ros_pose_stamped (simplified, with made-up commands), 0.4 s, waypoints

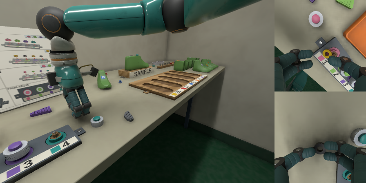R 498 -201 859, -1 -1 -100, -100 8 1, 15, tips 0 -18 130, 12 15 131, -12 13 130. L 432 94 903, 0 -1 -100, 69 -72 0, 28, tips 0 23 129, 12 -22 130, -12 -22 131. Base. Head -52 22. Camera 165 -73 1054, 58 -73 -37, -78 -62 0
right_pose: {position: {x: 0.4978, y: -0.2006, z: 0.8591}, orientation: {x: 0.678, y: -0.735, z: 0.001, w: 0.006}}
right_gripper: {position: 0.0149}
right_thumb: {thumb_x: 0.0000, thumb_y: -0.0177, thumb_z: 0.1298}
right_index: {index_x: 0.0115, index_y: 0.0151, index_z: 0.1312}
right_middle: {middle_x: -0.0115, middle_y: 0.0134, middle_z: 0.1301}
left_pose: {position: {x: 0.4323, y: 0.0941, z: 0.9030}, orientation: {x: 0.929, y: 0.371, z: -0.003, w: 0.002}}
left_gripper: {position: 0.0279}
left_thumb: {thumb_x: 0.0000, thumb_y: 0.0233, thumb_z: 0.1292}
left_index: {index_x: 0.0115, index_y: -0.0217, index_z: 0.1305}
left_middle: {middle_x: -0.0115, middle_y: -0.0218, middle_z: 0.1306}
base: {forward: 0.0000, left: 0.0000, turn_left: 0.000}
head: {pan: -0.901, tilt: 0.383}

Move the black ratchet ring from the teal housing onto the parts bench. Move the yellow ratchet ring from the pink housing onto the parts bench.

right_pose: {position: {x: 0.4988, y: -0.2007, z: 0.8514}, orientation: {x: 0.678, y: -0.735, z: 0.002, w: 0.005}}
right_gripper: {position: 0.0005}
right_thumb: {thumb_x: 0.0000, thumb_y: -0.0127, thumb_z: 0.1274}
right_index: {index_x: 0.0115, index_y: 0.0093, index_z: 0.1289}
right_middle: {middle_x: -0.0115, middle_y: 0.0107, middle_z: 0.1289}
left_pose: {position: {x: 0.4396, y: 0.0669, z: 0.9060}, orientation: {x: 0.927, y: 0.375, z: -0.002, w: 0.003}}
left_gripper: {position: 0.0297}
left_thumb: {thumb_x: 0.0000, thumb_y: 0.0236, thumb_z: 0.1293}
left_index: {index_x: 0.0115, index_y: -0.0232, index_z: 0.1304}
left_middle: {middle_x: -0.0115, middle_y: -0.0221, middle_z: 0.1308}
